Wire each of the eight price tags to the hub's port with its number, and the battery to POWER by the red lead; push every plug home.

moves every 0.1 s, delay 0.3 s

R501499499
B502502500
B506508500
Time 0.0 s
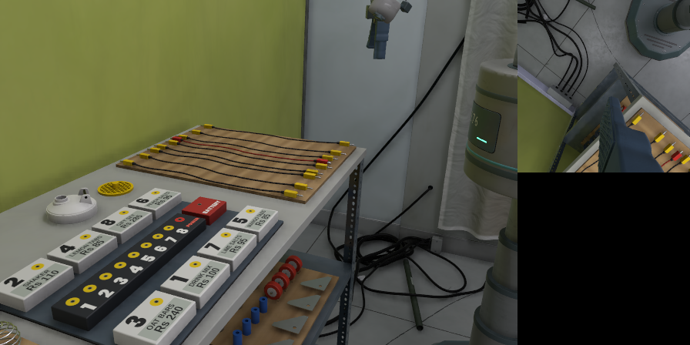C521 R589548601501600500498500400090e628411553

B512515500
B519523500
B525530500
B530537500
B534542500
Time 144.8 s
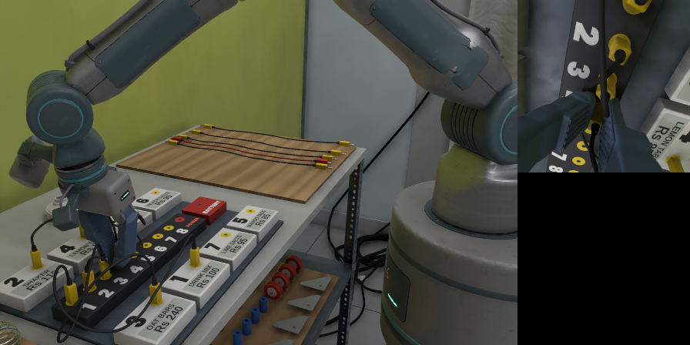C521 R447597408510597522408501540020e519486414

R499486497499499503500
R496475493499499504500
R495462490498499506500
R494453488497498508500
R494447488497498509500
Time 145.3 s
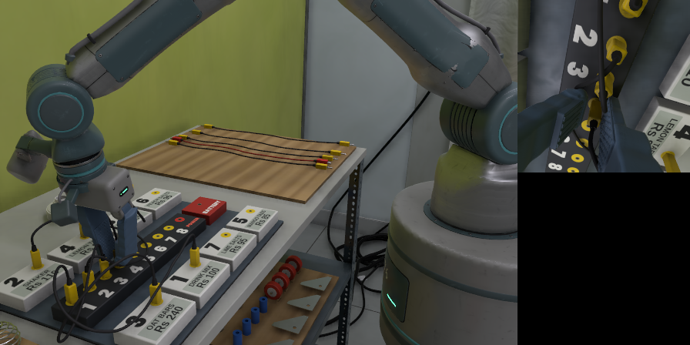C521 R446592406507598521408498539018e522483414

R494446488497498510500
R493445490497499510500
R494445495496499509500
R496450509493501507500
R498458524489504505500
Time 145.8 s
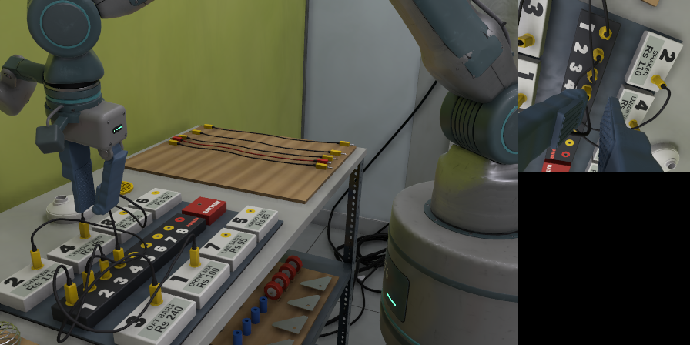C521 R442565399490598516408484537018e534470415

R500473539486506503500
R503487548484507500500
R504497553482508499500
R504502553480509501500
R505505553480510502500
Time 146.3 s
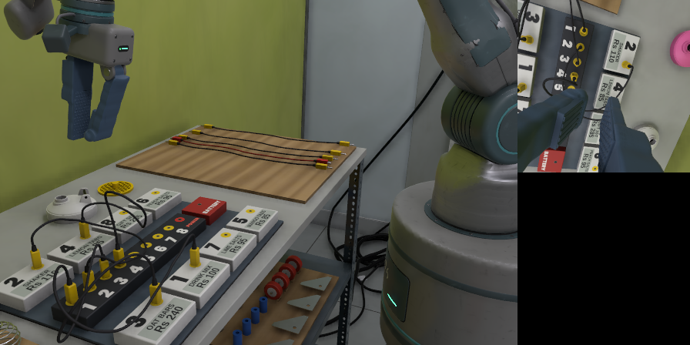C521 R441548413483598497413486547018e544462427

R505507552480510504500
R503509552481511505500
R502510552483513506500
R502510552484514508500
R503510552485515509500
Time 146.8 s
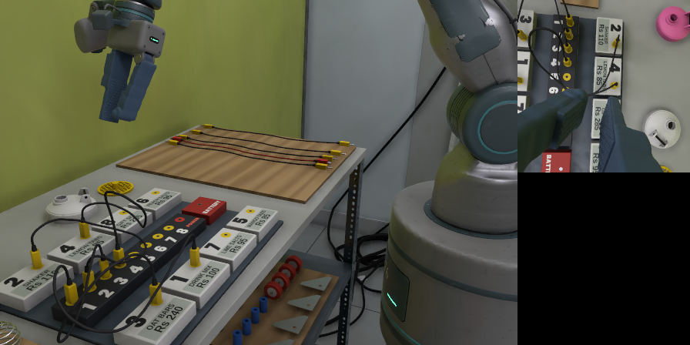C521 R443551441475590465423503563018e547460445

R503509553487516510500
R502510553489517511500
R502510553491518511500
R502510554492518511500
R503510554494518511500
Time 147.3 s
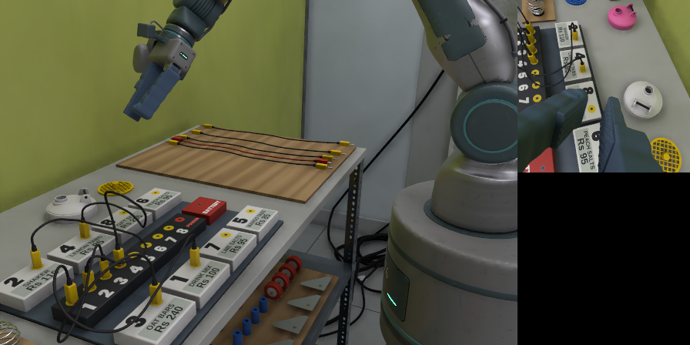C521 R444557469449572453442511580018e549462461

R503511555496519511500
R503510555498519510500
R503510555500519509500
R503510555501519509500
R504511555503519508500
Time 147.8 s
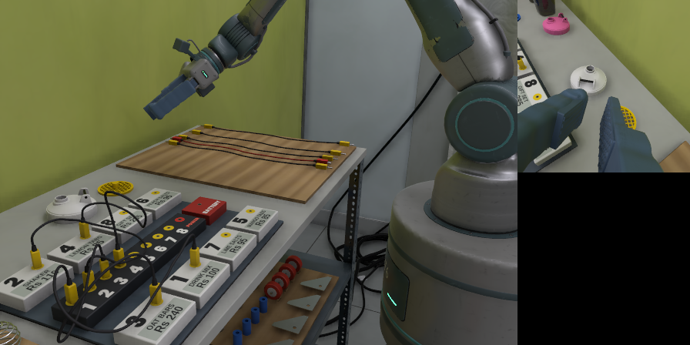C521 R445563499423554468469512594018e550466473

R504511556504519507500
R504510556505519506500
R504510555505519505500
R504510555506519504500
R504511555507518503500
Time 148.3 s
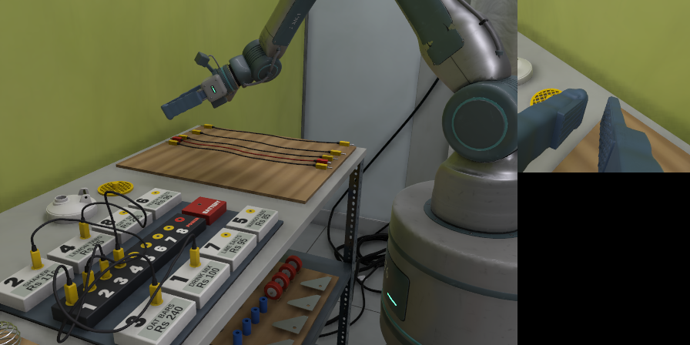C521 R446570530410543499501505600018e549472483

R504512555507518502500
R503516553506516501500
R501521547505514500500
R497527534503511500500
R495529519502507499500
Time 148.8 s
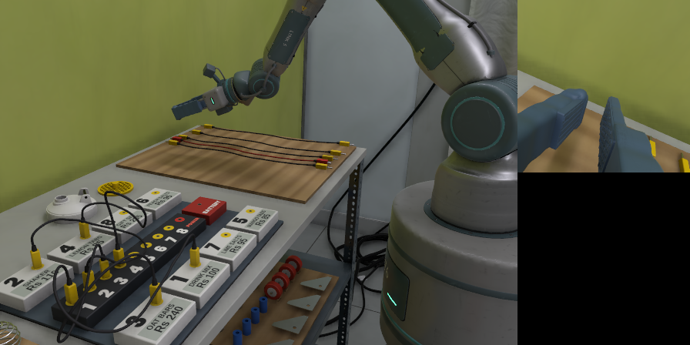C521 R449577560413537532533495594018e546481492

R495519507501504499500
hold
hold
hold
hold
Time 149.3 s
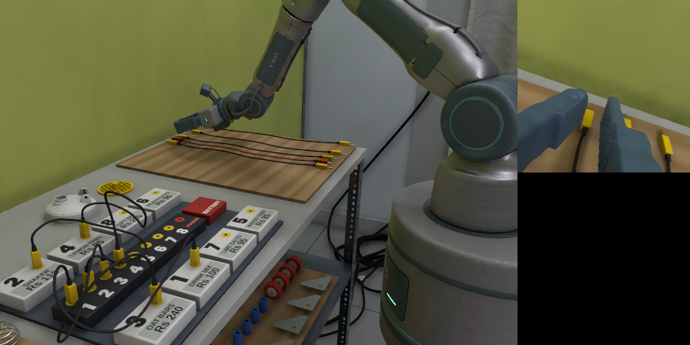C521 R447589571418537543544492590018e540491497

hold
R500498498
R500498497
hold
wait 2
R494503503501500496503
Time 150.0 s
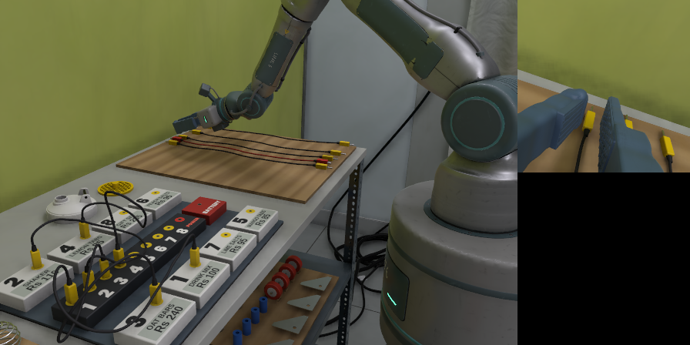C521 R447589570418537544544492590018e540491497

R487508507502501491500
R484511508502501488500
R488511506502501487500
R493511503502501490500
R498510501501501494500
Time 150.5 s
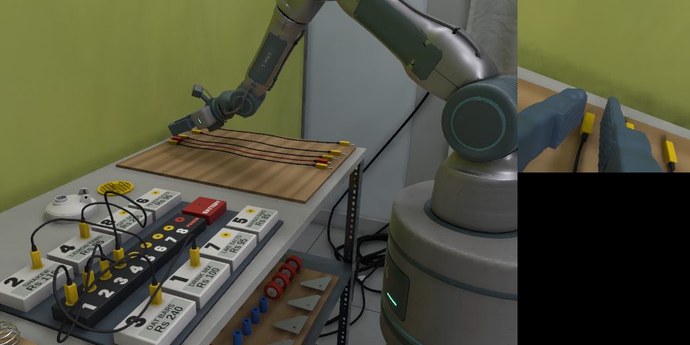C521 R442592573423545545543485589021e537493497

R500509500
R501506499
R501503499
hold
hold
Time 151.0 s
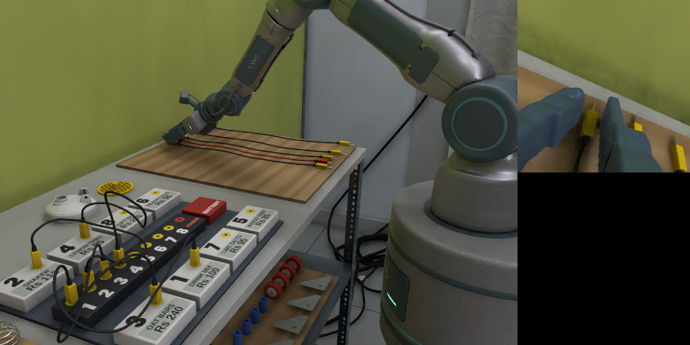C521 R440598575428552547542479588021e534497497

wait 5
R501498498
R500498496
R499498493
R498498491
R499496494
R501493498500500500497
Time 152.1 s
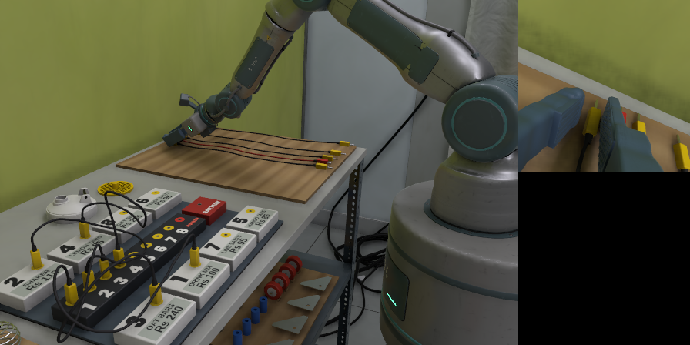C521 R440598573428552547542479588021e533497496

R503487500500500502500
R505482498500499505500
R512481493499499510500
R519482489498498514500
R522486487498498514500
